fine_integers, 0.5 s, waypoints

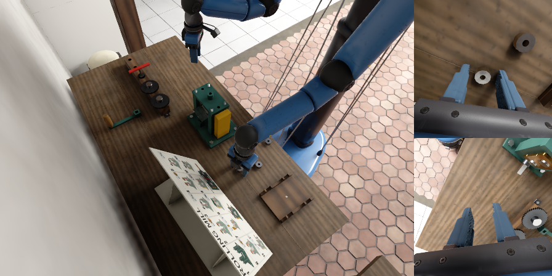R 510 -215 190, 0 1 -100, 61 79 1, 34. L 535 240 16, -1 0 -100, -40 91 1, 46. Base. Camera 806 559 880, -21 -49 -85, -91 42 -1
51042,-21540,19001,-10188,-29715,-106,3403,53463,24009,1600,6491,-30686,-84,4564,0,0,0

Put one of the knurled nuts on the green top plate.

51017,-21542,19011,-10188,-29714,-107,3403,53528,24005,1401,6504,-30750,25,0,-11,-7,-1
